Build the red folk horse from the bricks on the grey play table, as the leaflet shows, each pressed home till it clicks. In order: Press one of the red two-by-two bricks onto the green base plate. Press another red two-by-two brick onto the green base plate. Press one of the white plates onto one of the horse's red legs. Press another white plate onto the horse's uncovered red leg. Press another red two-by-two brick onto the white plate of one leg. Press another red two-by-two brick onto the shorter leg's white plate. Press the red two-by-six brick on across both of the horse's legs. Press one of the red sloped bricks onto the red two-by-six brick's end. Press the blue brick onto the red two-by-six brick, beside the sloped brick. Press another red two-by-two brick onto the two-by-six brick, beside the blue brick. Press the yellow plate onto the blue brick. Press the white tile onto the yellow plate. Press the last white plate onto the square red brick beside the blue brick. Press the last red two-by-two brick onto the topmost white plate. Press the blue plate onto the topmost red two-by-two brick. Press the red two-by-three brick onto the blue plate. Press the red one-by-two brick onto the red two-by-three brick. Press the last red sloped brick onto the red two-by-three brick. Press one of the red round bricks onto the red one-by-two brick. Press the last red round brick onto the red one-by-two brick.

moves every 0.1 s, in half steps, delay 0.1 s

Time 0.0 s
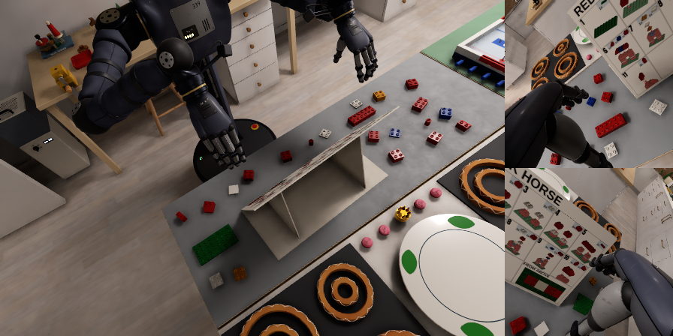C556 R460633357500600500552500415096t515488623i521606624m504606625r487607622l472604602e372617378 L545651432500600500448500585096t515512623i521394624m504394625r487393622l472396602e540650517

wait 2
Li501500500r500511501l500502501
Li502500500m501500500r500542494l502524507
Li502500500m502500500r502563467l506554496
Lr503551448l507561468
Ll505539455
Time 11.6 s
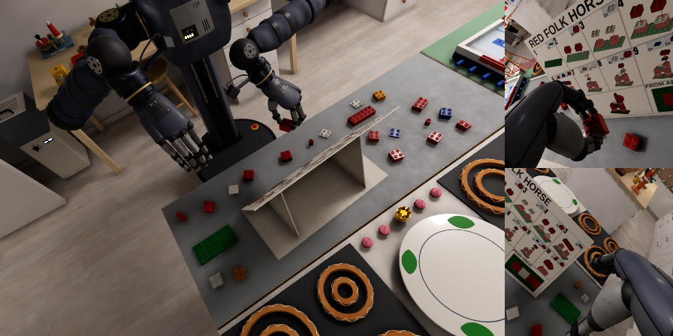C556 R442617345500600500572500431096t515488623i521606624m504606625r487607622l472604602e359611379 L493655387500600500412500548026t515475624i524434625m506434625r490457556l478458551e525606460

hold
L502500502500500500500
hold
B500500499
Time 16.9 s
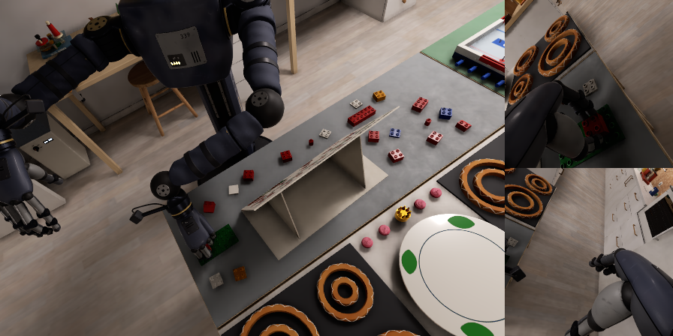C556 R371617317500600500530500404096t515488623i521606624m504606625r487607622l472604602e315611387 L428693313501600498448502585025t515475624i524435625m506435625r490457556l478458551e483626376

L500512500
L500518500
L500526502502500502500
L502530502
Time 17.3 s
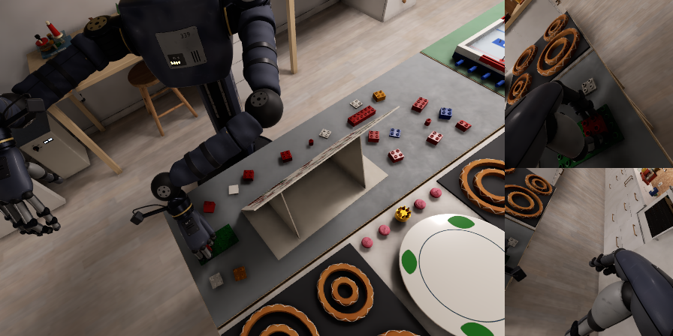C556 R371617317500600500530500404096t515488623i521606624m504606625r487607622l472604602e315611387 L428694313500600499448501585025t515475624i524435625m506435625r490457556l478458551e482627376

L500528502
L500526500
L500518500e496500499
L500510502502500498500
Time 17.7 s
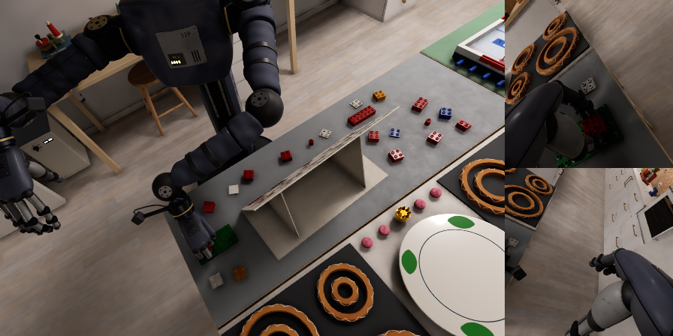C556 R371617318500600500530500404096t515488623i521606624m504606625r487607622l472604602e315611387 L428694313500600499448501585025t515475624i524435625m506435625r490457556l478458551e482627376

L500510502
hold
hold
hold
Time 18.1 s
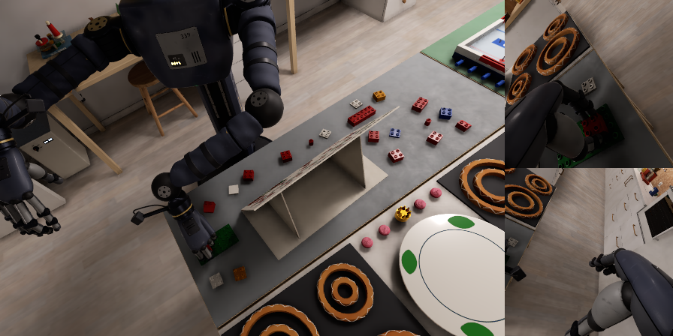C556 R371617317500600500530500404096t515488623i521606624m504606625r487607622l472604602e315611387 L428694313501600499448501585025t515475624i524435625m506435625r490457556l478458551e482626376

L500506500t503472491i498513496m499513495
L500504500t501490498i499505499m500505499
L500502502500500500500t500501500i500499500m500499500
L500500502t500502500i500498500m500498500
Lt500503500i500497500m500497500
L500494500t500503500i500496500m500496500
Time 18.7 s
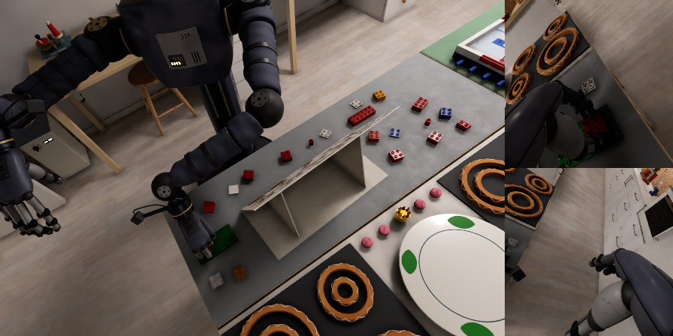C556 R371617317500600500530500404096t515488623i521606624m504606625r487607622l472604602e315611387 L428693313501600499448501585031t515478624i523432625m506432625r490457556l478458551e483626376

L500476500500504500500t500510500i500489500m500488500r500502504l501502503
L500456500500510500500i500489500r500501504l500501503
L500436500500522500500t500506500r500502507l501502505
L502420502500532500500l500501503e544448498
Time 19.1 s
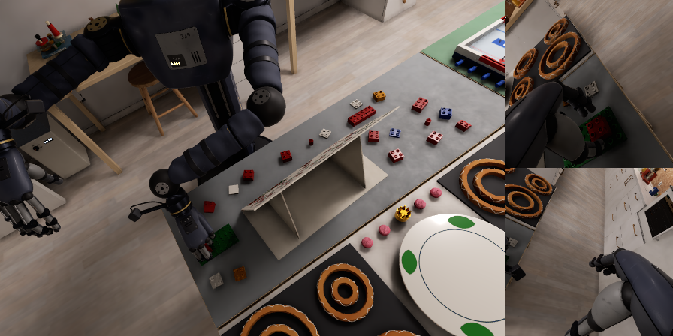C556 R371617317500600500530500404096t515488623i521606624m504606625r487607622l472604602e315611387 L428687313501600499453501588050t515486624i523422626m506421625r490458559l478460554e486622375

L505414503500536500500m500499500r500500504l500500502
L507416509500536500500r500500502l500500502
L517422522500536500500r500500502
L529432534500536500500
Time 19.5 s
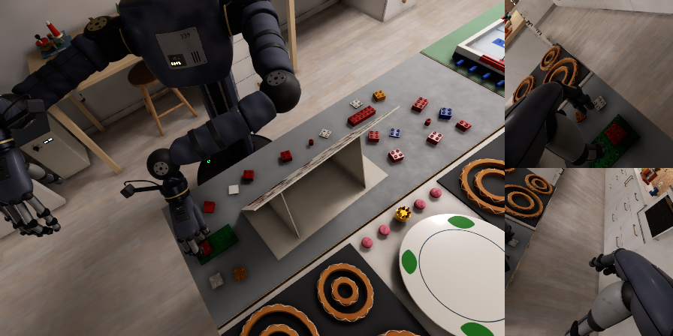C556 R371617317500600500530500404096t515488623i521606624m504606625r487607622l472604602e315611387 L429668315501600498478502598052t515487624i523420625m506420625r490459564l478460557e498611376

Re498500500 L541454549502538502500r500500502l501500501e586470526
L551474560502538500500l501500501
L555492565502536500500
L555506565502536500500l500500501
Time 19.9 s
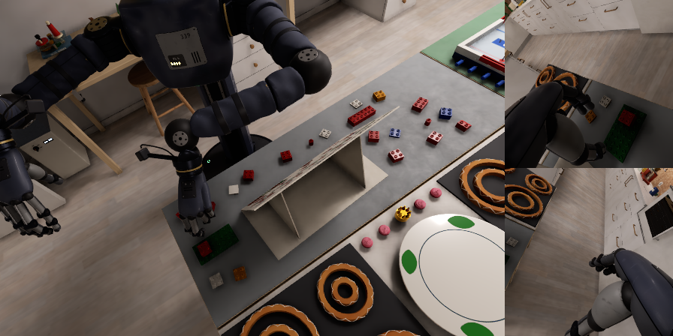C556 R371617317500600500530500404096t515488623i521606624m504606625r487607622l472604602e315611387 L438659326500600498507502600052t515487624i523420625m506420625r490459566l479461559e518607384

L553518563502536500500
L553526563502536500500
L553528563500536502500e576506564
L551530562500536502500e570504567
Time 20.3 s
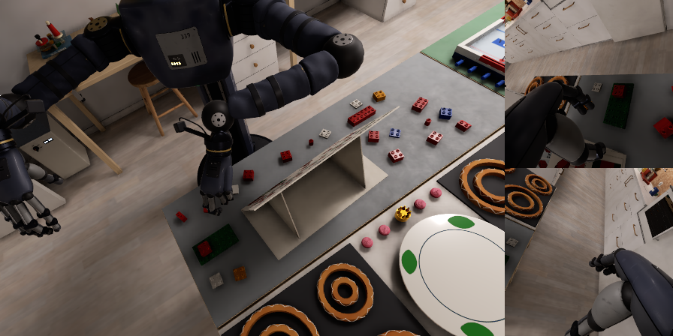C556 R371617317500600500530500404096t515488623i521606624m504606625r487607622l472604602e315611387 L452664342500600499537501593052t515487624i523420625m506420625r490459566l478461560e536609397

L551528562502538500500
L551530562502538500500
L553528561502536500500
L553528561500536500500
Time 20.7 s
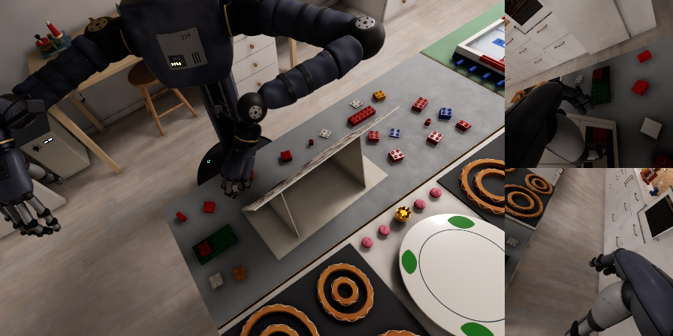C556 R371617317500600500530500404096t515488623i521606624m504606625r487607622l472604602e315611387 L462670354499600499559501581052t515487624i523420625m506420625r490459566l478461560e549611413

L551530562500538500500
L551530562502538500500
L551530562502536498500
L553528561500536498500
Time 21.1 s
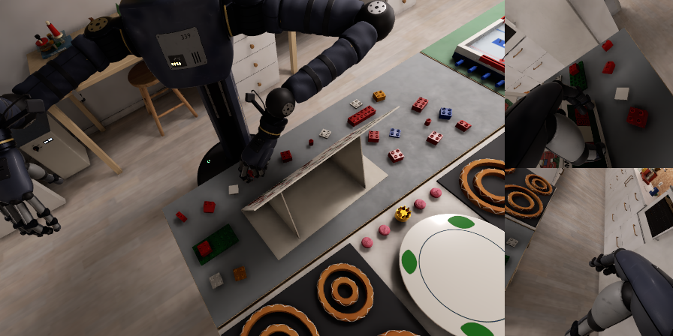C556 R371617317500600500530500404096t515488623i521606624m504606625r487607622l472604602e315611387 L473676367499600500579501562052t515487624i523420625m506420625r490459566l478461560e557612430

L553530563500538500500
L551530562500538500500
L548528558500536500500
L546528554502534500500
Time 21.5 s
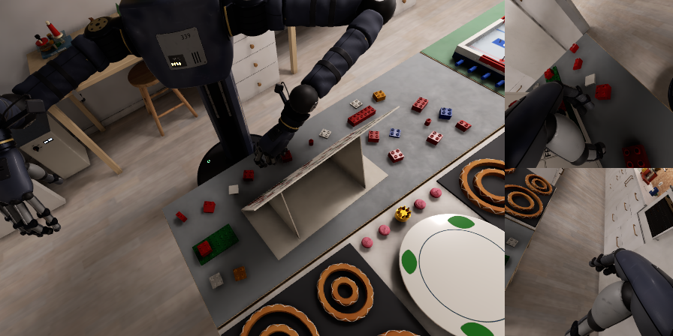C556 R371617317500600500530500404096t515488623i521606624m504606625r487607622l472604602e315611387 L484683381499600499592501538052t515487624i523420625m506420625r490459566l478461560e560613445

L536524541502526498500
L524518527500516498500
L510510515
hold
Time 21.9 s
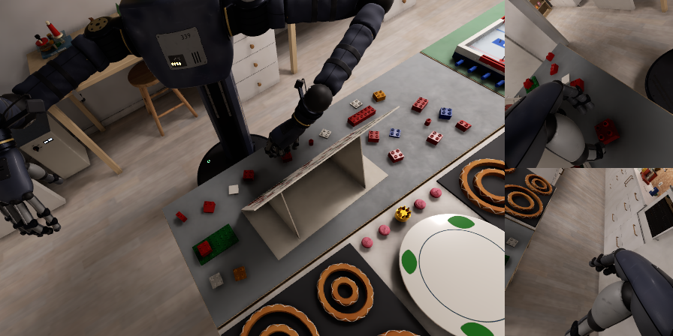C556 R371617317500600500530500404096t515488623i521606624m504606625r487607622l472604602e315611387 L491687389500600500597500523052t515487624i523420625m506420625r490459566l478461560e561612451

hold
hold
L502512498t500495500i500505500m500505500
L502526498
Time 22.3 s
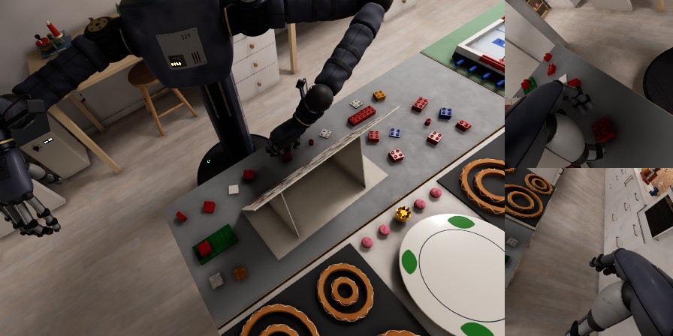C556 R371617317500600500530500404096t515488623i521606624m504606625r487607622l472604602e315611387 L491689389500600500597500523048t515485624i523422626m506422625r490459566l478461560e561613450

L502530498t500495500i500505500m500505500
L502528500t500496500i500505500m500505500
L500520500t500496500i500505500m500505500
L500510500t500496500i500505500m500505500
